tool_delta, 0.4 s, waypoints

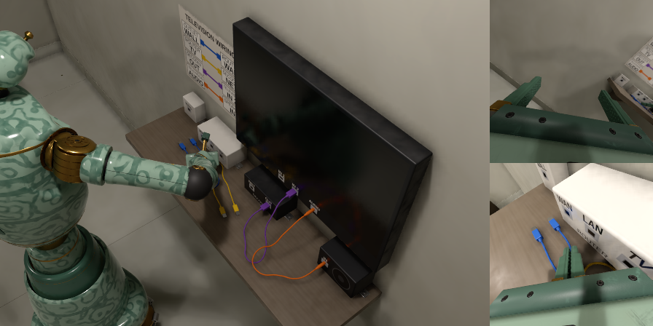R -169 1353 1221, -10 64 76, 99 0 12, 2. L -899 1371 1352, 65 7 76, 72 -38 -58, 110. Base. Camera 2169, -1 75 66, 100 1 0

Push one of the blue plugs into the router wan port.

R513496487502500499498 L500500500 B500500500
